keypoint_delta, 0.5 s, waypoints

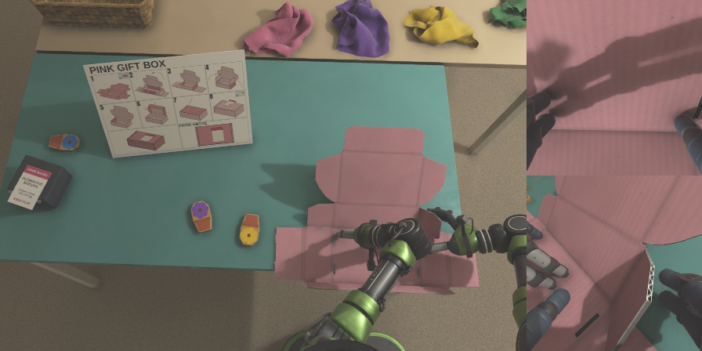R 438 1271 335, -68 58 45, 63 15 76, 85, tips 0 -52 145, 12 51 147, -12 51 147. L 276 1290 310, 5 98 20, -99 2 15, 117, tips 0 68 145, 12 -68 145, -12 -65 147. Base. Camera 1309, 0 93 36, 100 0 0

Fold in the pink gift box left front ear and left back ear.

R465496511502502483484505485t500500500i500500500m500500500 L502510497499497500490505500t500499500i500502501m500500500 B500500500
